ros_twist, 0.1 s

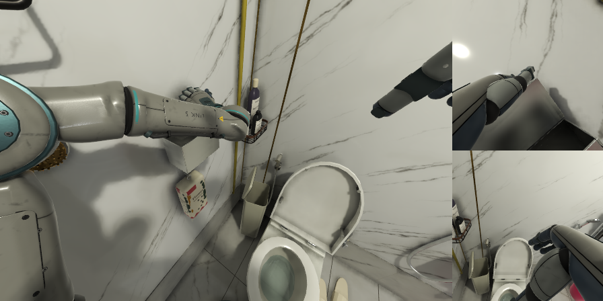R 304 -156 1412, 31 24 -92, 61 -79 0, 93, tips 15 -10 122, 21 103 119, 4 105 123, -13 105 119, -28 101 98. L 627 174 1222, 53 53 -66, -47 -46 -75, 0, tips 64 -95 79, 23 -88 110, 5 -93 116, -14 -87 111, -33 -76 96. Camera 135 11 1459, 76 9 -64, 12 -99 0

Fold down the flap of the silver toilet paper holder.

right_twist: {linear: {x: 0.000, y: 0.000, z: 0.000}, angular: {x: 0.00, y: 0.00, z: 0.00}}
right_gripper: {position: 0.093}
right_thumb: {thumb_x: 0.000, thumb_y: 0.000, thumb_z: 0.000}
right_index: {index_x: 0.000, index_y: 0.000, index_z: 0.000}
right_middle: {middle_x: 0.000, middle_y: 0.000, middle_z: 0.000}
right_ring: {ring_x: 0.000, ring_y: 0.000, ring_z: 0.000}
right_little: {little_x: 0.000, little_y: 0.000, little_z: 0.000}
left_twist: {linear: {x: -0.038, y: -0.055, z: -0.051}, angular: {x: -0.06, y: 0.07, z: -0.01}}
left_gripper: {position: 0.000}
left_thumb: {thumb_x: 0.000, thumb_y: 0.000, thumb_z: 0.000}
left_index: {index_x: 0.000, index_y: 0.000, index_z: 0.000}
left_middle: {middle_x: 0.000, middle_y: 0.000, middle_z: 0.000}
left_ring: {ring_x: 0.000, ring_y: 0.000, ring_z: 0.000}
left_little: {little_x: 0.000, little_y: 0.000, little_z: 0.000}
